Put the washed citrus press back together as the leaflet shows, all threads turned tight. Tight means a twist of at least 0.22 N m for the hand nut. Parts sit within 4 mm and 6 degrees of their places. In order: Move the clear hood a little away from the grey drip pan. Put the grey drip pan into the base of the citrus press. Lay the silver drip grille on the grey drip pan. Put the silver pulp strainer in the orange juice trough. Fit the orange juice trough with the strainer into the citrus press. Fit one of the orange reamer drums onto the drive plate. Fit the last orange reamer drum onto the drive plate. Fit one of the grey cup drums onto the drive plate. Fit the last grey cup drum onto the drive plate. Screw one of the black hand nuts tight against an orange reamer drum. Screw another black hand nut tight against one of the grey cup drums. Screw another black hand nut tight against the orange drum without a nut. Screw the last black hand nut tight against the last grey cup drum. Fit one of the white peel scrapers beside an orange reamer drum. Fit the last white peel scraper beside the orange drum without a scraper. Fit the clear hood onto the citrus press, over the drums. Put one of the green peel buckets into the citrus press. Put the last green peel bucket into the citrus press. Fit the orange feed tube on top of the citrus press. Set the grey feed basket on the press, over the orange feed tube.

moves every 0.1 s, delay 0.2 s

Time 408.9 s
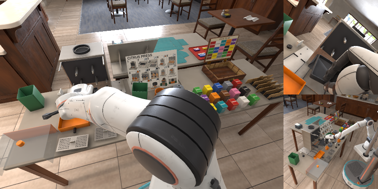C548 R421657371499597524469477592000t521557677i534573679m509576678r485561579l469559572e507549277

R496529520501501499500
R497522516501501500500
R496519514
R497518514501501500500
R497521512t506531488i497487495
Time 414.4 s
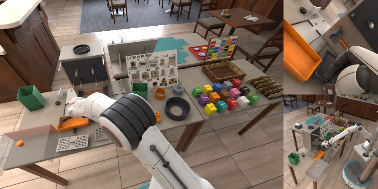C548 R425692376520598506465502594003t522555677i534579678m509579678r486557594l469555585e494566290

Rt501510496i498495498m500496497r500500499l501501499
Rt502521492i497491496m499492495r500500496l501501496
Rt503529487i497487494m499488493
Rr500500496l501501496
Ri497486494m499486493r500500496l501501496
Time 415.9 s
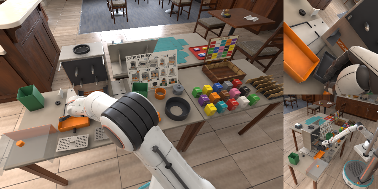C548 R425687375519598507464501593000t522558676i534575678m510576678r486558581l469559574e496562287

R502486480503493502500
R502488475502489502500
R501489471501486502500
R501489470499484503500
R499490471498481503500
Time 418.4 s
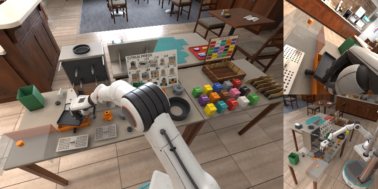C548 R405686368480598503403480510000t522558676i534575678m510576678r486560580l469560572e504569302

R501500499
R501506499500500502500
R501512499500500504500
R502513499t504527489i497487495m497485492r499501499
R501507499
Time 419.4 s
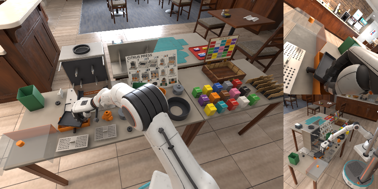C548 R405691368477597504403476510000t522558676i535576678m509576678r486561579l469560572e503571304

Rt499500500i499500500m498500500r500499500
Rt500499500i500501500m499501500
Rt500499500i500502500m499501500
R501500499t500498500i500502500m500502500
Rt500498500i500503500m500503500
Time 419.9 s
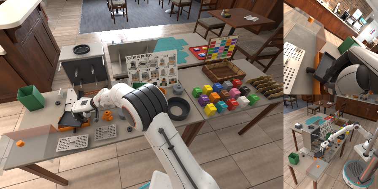C548 R405691368477597504403476511001t521555677i535577678m508578678r486560579l469560572e503571303

Rt500491500i500509500m500509500r500499505l501498504
R500496499t500493500i500508500m500509500r500498505l500498504
R501488499i499505500m500505500r500498511l501497508
R501480499m501500500l500499505
R501479499l501500505
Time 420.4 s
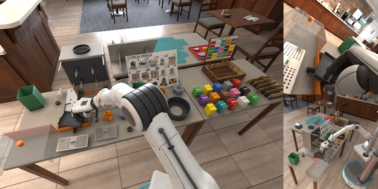C548 R405691367477597504404476511018t521548677i534586678m508587678r486558584l469558576e504570303

R500483499500499500500r500500503l501500502
R501490499r500500503l501500502
Rl500500502
Rl500500502
Rl500499502
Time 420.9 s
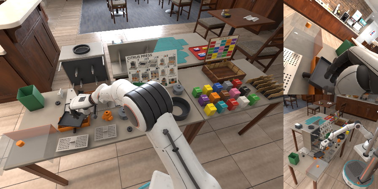C548 R405683368476597504403476510018t521547676i534586678m509586678r486557593l470557582e505567301

R499498499500501500500t500497500i500503500m500503500
R495493497501507499500t500493500i500507500m500507500l501499501
R491488495501514499500
R488484494501520499500
R486484493501524498500
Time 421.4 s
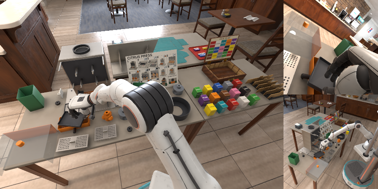C548 R403680367478597506405477521029t521542677i534592678m509592678r486557594l470555584e504564297

R484484492502527498500
R484485491502529498500
R485488491501529498500
R485490493501528499500
R484493494501528499500
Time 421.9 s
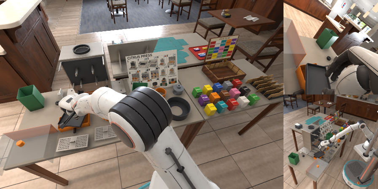C548 R395673364487598516430480568031t521541676i534593678m509593678r486557594l470555585e499558284

R485496493500528499500
R485498492500528500500
R486501492500527500500
R487504493499525499500
R488505493499523499500
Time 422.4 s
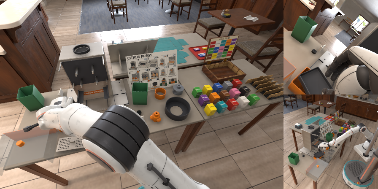C548 R388672361495598519468481593031t521541676i534593678m509593678r486557594l470555585e487565278

R490505494499519500500
R493505494499515500500
R495505496499511500500
R496504497499508500500
R497503498499507500500
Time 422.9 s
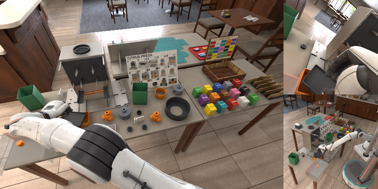C548 R383675358501599517501483599031t521540676i534593678m509593678r486557594l470555585e477579276

R498502498500505500500
R500501499500503500500
hold
hold
hold
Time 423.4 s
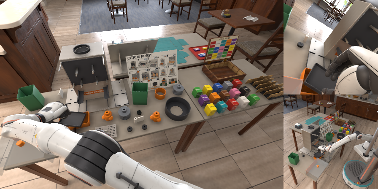C548 R382676357502599516509484598031t521540676i534593678m509593678r486557594l470555585e474584276

hold
hold
R501499501
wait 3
R502512499t500506500i500495500m500495500
R502524498499500500500
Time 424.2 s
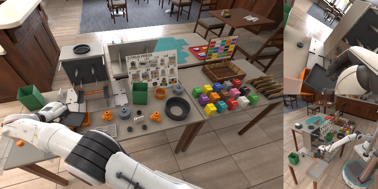C548 R382676358502599516509484598031t521540676i534593678m509593678r486557594l470555585e474584277

R502528498i500494500m500495500
R501522500t500504500i500494500m500495500
R501519500t500504500i500494500m500495500
R501516500i500494500m500495500
R501508499t500504500i500494500m500494500
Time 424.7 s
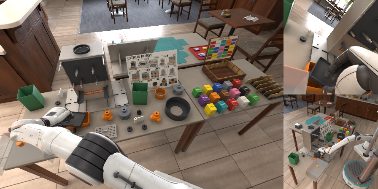C548 R382689357502599515509485598015t522548677i534584678m509585678r486557594l470555585e472590278

Rt500504500i500494500m500494500
R501499499t500504500i500494500m500494500
Rt500504500i500494500m500494500
Rt500504500m500495500
Rt500501500m500499500
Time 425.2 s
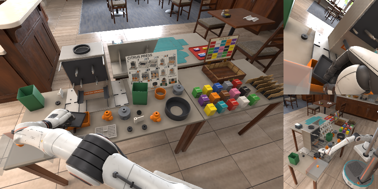C548 R382691357502599515509485598002t522553677i534576679m509577678r486557594l470555585e471591278

Rt501511496i498494497m499496497r500500498l500500498
Rt502521492i497489495m499491495r500500496l501500496
Rt503529488i496486494m499487493r500500496
Rt503527489r500500496l501501496
Rt503527489i496485494r500500496l501501496
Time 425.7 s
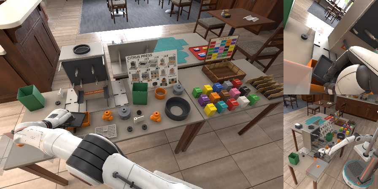C548 R382691357502599515509485598000t522555676i534574678m509575677r486557591l470555581e471592278

Rr500500496
Rr500501496l500501497
Rr500501496l500501497
R502497500
R503489501502498499500m498488494r499501496l500501497
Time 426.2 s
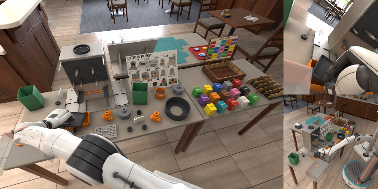C548 R382691357502599515509485598000t522556676i534573678m510574677r486558584l470557575e471591278

R506480502504497498500
R511481503503496498500
R517489506502494499500r500502498l500501499
R524496510501492500500
R529498512501490500500
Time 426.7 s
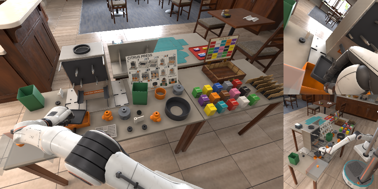C548 R387685359503598520502480598000t521556676i533573678m509575678r486559581l469559573e475582277

R533498512501488500500
R536499513500488501500
R537499514500488501500
R534500515500489500500
R527501518500492500500
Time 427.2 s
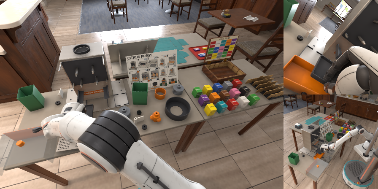C548 R404685366498598521481479596000t521556676i533573678m509575678r486560580l469559572e488566281

R519501522499496500500
R514501527
R511500530
R509501530501500500500
R508502530502500499500
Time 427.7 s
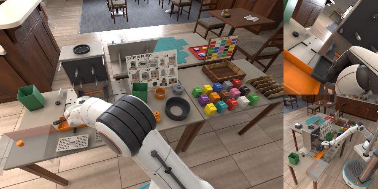C548 R413686379497598519473481594000t521556676i533573678m509575678r486560580l469559572e494564287

R506505527502500497500
R504510523502501497500
R502516518502501497500
R500520513502500497500
R500513507
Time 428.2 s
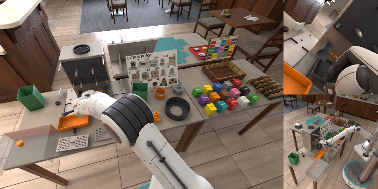C548 R416691393502598520472481594000t521556676i533573678m509575678r486560580l469559572e492573295

R500503502
hold
R500499498501500500500
hold
R500501502501502500500
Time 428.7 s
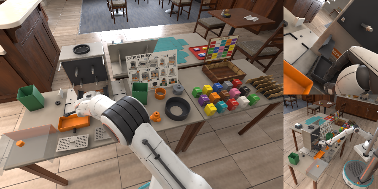C548 R416695395504598522471480594000t521556676i533573678m509575678r486560580l469559572e491576296

R500504504502504500500
R499506503
R499506502501501500500
R497503501
R495502499
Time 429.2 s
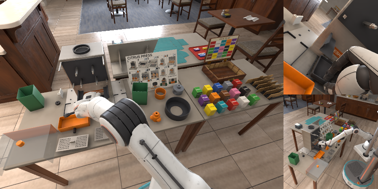C548 R416698397505597523475479594000t521556676i533573678m509575678r486560580l469559572e489580297

R497501499500500503500
R502502500499500505500
R503502500499500505500
R504502499499500504500
R503500499499500503500
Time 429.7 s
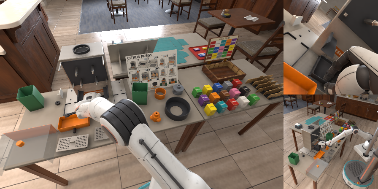C548 R415700397500598522476479595000t521556676i533573678m509575678r486560580l469559572e490580298

hold
hold
Rt503520493i498489496m499490495r500501499
R502499500500501500500t501507498i499496499m500497499
Rt500499500i500501500m500501500r500499500
R501500499501500500500t500499500i499501500m500501500r500499500
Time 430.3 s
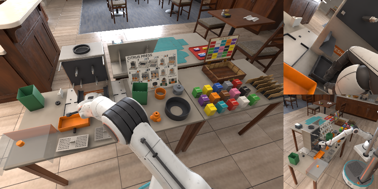C548 R415700397497598521477479595000t522555676i534574679m509575678r486561579l469559572e490580298

Rt500498500i500502500m500502500
Rt500498500i499502500
R501499499t500494500i501511501m500507499r500500502l500499502
R501496498t500489500i500511499m500509499r500499502
R502484494t499487501r500498509l501497507
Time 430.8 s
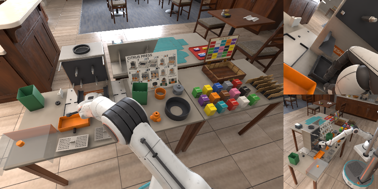C548 R415700397497598521477479595004t522553676i533579679m509579678r486560580l469559573e490580298

R504473487t500493501i500502499r500498506l501498505
R507472474t500501501l502497505
R510481464t500504500i500499500r499500503l501498504
R509488465t500504500
R508492474499500499500r500500503
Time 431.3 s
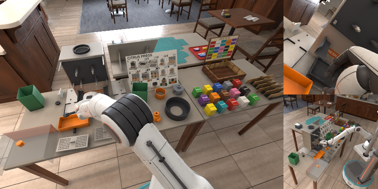C548 R418690387496597522477478595021t521545677i534586678m509587678r486557588l470555580e494568291

R505496485r500500503l500501502
R502498495r500500503
Rr500500503l500501502
hold
hold
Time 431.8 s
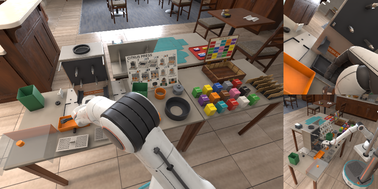C548 R420688381497598521477478595019t521546677i534586678m509587678r486557593l470555584e496563288

hold
R501499499
R501499498
hold
hold
hold
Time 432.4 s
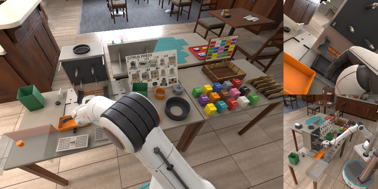C548 R420688380497598521477479595019t521546677i534586678m509587678r486557594l470555584e496563288

Rt500498500i500503501m499499500
Rt499486503i499518504m498491494
Rt499465503i496538504m498474466
Rt500450500i492549499m500475443
Rt502458497i494543495m501488442
Rt501470495i492526494m501499467
Rm501500488
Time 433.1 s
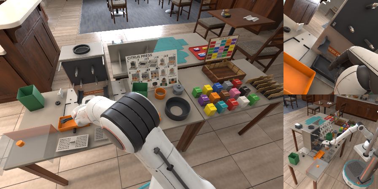C548 R420688380497598521477479595079t521499679i527638680m508560622r486557594l470555584e496563288

Rm500501494
hold
R505494494500500499500t500509501i499495502
R512484484499501496500t500515501i499489502
R520478472498502493500t500515501i499489502
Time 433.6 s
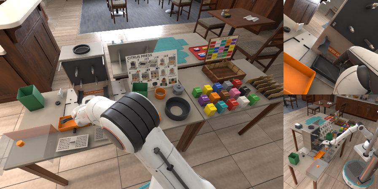C548 R421687379498598521477479595097t521487676i522648677m508562606r486557594l470555584e496562287

R527481462497502491500t500512500i500489500
R531490458496502490500t500512500i500489500
R531500458495503489500t500513500i500490500
R528509462495503489500t500512500i500489500
R522513471496502491500t500511500i500489500
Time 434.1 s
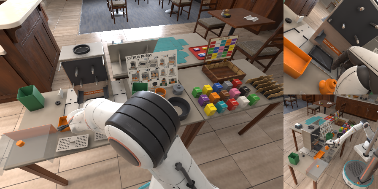C548 R435680361513598517478486597064t522510677i521628678m508562606r486557594l470555584e503551276

R515511482497501494500t500509500i500490500
R507506491t500509500i500489500
Rt500509500i500489500
Rt500509500i500488500
Rt500509500i500487500
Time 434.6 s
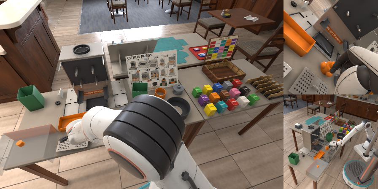C548 R442684352522597513479491597041t522525677i521611678m508562606r486557594l470555584e503550274

Rt500509500i500487500
Rt500509500i500494500
Rt500503500i500494500
Rt500504500
Rt500503499i500493499m500500499r500500499
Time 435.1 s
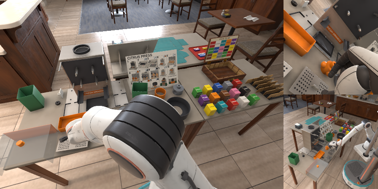C548 R442684352522597513479492597021t521537677i522597679m508562606r486557594l470555584e503550274

Rt500501500i499498500m501500500r499500500
Rt500501500i499500500r499500500
Rm500500501r500500501
hold
Rt500502500i500496500
R502509499500500499500t500505500i501493500
R502521499500500498500t500505500
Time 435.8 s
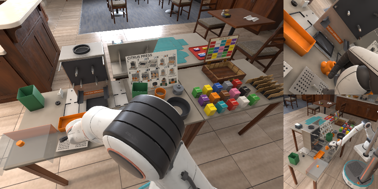C548 R442684352522597513479492597017t522539677i521594679m509562606r486557594l470555585e503550274

R502526500t500505500i501493500
R501522500t499505500i500493500
R501519499500500500500t499504500i500493500
R501516499t500505500i501493500
R501510500t500505500i501493500
